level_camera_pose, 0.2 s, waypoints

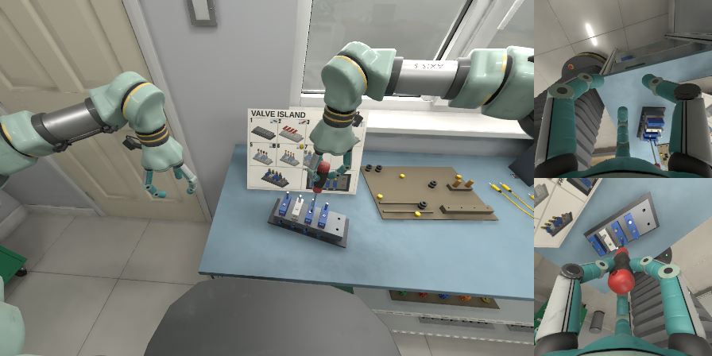R 141 370 376, 0 100 0, 19 0 -98, 25, tips 0 -22 146, 17 9 145, -18 9 146. L -241 414 371, -1 100 0, -19 0 98, 62, tips 0 39 147, 34 -19 146, -34 -20 146. Base. Head 5 46. Camera 1393, 0 72 69, 100 0 0
R535592344500600500519500402025t500500500i500500500m500500500 L440603343499600500481500598062t500500500i500500500m500500500 B500500500 E500500

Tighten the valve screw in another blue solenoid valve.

R535592344500600500572500431010t498521490i487491493m522479483 Lm499500500
